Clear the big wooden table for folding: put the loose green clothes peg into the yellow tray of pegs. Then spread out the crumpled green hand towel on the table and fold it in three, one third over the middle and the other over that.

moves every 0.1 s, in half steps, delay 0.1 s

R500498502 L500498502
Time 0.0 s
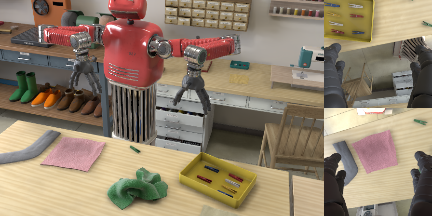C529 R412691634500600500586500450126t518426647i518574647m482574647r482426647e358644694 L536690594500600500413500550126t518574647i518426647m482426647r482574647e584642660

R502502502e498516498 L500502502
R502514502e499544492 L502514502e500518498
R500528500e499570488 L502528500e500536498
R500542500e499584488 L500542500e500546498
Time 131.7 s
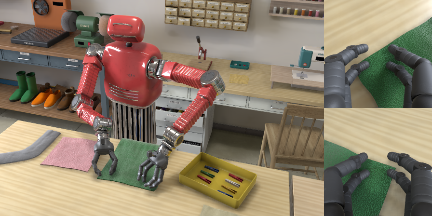C529 R440764569513557419401500485034t518475646i518525646m482525647r482475647e393742688 L486765554449576460439500579034t518525647i518475647m482475646r482524646e563681633

Re485486494 Lm500498501r500502501
Re479476490
Re475472489
Re475470487 Lm500498501r500503501
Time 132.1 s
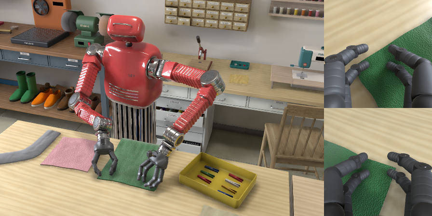C529 R440764569513557419401500485034t518475646i518525646m482525647r482475647e391740687 L486765554449576460439500579034t518525647i518475647m482475646r482524646e563681633

R500502500e477468487
R493502489500500500500e485468488 L497502492
R484502478498500500500e497476490 L491502477500498500500m500497501
R478504467496500502500e507484491 L484502464
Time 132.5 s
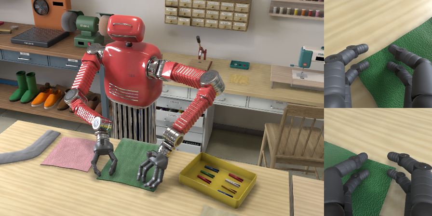C529 R439764568513557419401501485034t518475646i518525646m482525647r482473647e386733684 L486765553449576460439500579034t518525647i518475647m482475647r482526647e563681632

R472504461494502501500e513486491 L481502460500498502500
R473504459494502499500r500501500 L481502458500496502500m500498500
R473504459494502499500 L481502458
R471504458494502501500r500503499 L479502457498498502500r500500501e461506475
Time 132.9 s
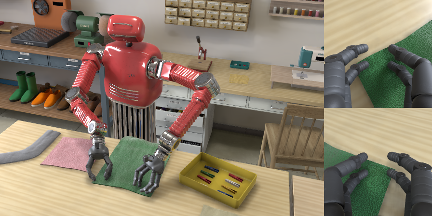C529 R434764560513553416401501485034t518475646i518525646m482525647r482472647e388730682 L482765544449576459437500578034t518525647i518475647m482474647r482527647e556682628

R472504461494502501500 L481502458498498502500r500499500
R474502463494502501500r500503499 L482500460
R478502467m500501500r500503500 L484502466498498502500r500498500
R484502480496500502500r500503500 L490502479e475502487
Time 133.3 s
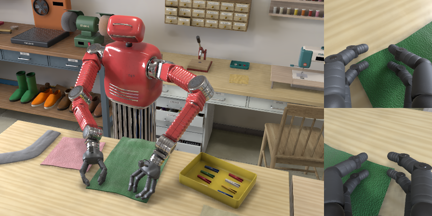C529 R429764552512550414401500486034t518475646i518525646m482525646r482473646e394727680 L477765536449575458436500577034t518525647i518475647m482474647r482527647e549684623

R491502493 L497500492m500499500e487494494
Rr500503500 Lr500499500e494498497
Lr500499500
Lm500500501
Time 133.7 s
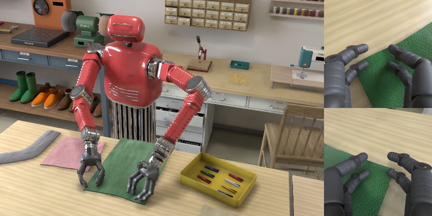C529 R428764551513548413401500486034t518475646i518525646m482526646r482475646e396725679 L476765534449574457436500577034t518525647i518475647m482474646r482526647e545684621

Lt500498500i500501500r500498500
R502504500t500504500i500496500m500496500r500504500 L500502502t500495500i500505500m500504500r500495500
R504504500r500505500 L498504504t500494500m500506500r500494500
R506504501t500504500i500496500m500495500 L497504506t500494500i500505500r500494500
R506504501t500504500i500496500m500495500r500505500 L497502506t500494500i500505500m500506500r500494500
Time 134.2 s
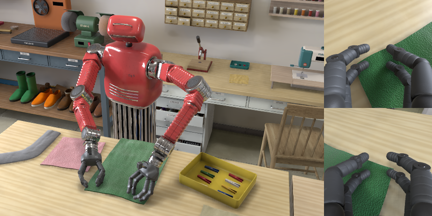C529 R428764551513548413401500486028t518478646i518522646m482523646r482477646e397725679 L476765535449574457436500577025t518520647i518479647m482476647r482523647e545683622

R506504501t500504500i500496500m500495500r500504500 L497502506t500494500i500505500m500506500r500494500
R506504501t500504500i500496500m500495500r500504500 L497504506t500494500i500505500m500506500r500494500
R506504501t500504500i500496500m500495500r500504500 L497504506t500495500i500505500m500506500r500494500
R506504501t500504501i500496501m500495500r500504501 L497504506t500495500i500505500m500507499r500493499
